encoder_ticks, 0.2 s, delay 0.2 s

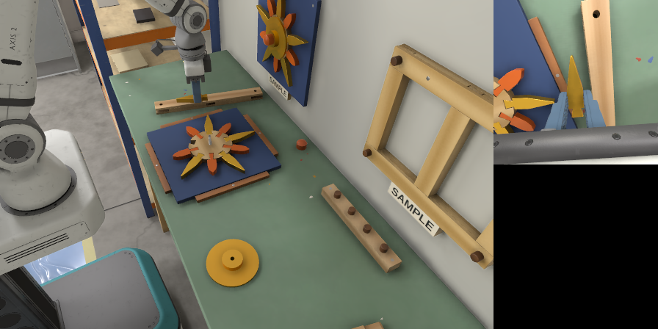R joints -10 20 117 1 43 -150, 509 80 65, 0 1 -100, 35 94 1, 21. Torso joints 449. Camera 192 -730 639, 36 61 -70, 86 -51 0
1934,2273,3377,2054,2540,340,21,449

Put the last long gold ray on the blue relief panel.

2059,2174,3528,2045,2491,401,0,449
